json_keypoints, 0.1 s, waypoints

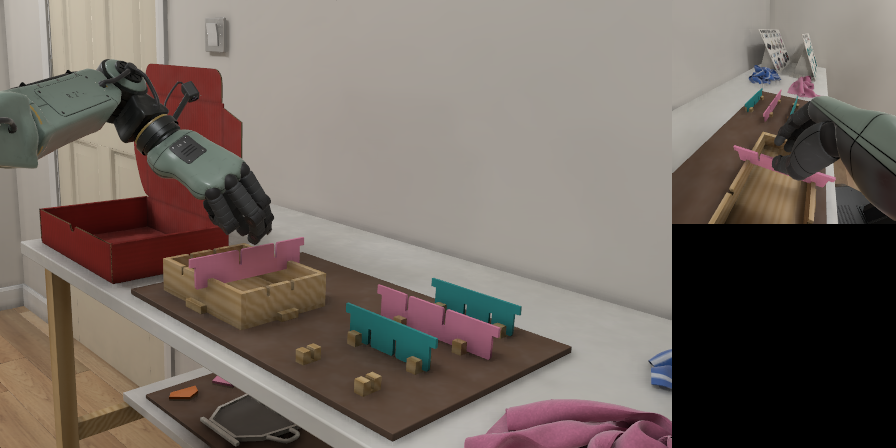R 464 -88 123, 45 -23 -86, -35 -93 6, 17, tips 19 38 149, 31 74 150, 8 74 150, -13 49 79. Camera -360 -644 375, 87 44 -24, 46 -89 3
{"arm": {"points": [410.0, -60.7, 226.4, 470.4, -70.5, 121.5, 457.4, -105.2, 123.8], "thumb": [19.1, 38.2, 149.0], "index": [31.1, 74.3, 150.3], "middle": [8.1, 74.5, 150.0], "ring": [-13.2, 48.7, 79.5]}}

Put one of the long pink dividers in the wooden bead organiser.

{"arm": {"points": [409.5, -60.2, 212.3, 469.0, -69.2, 106.9, 456.3, -103.6, 109.0], "thumb": [19.2, 38.1, 149.0], "ring": [-13.2, 48.8, 79.2]}}
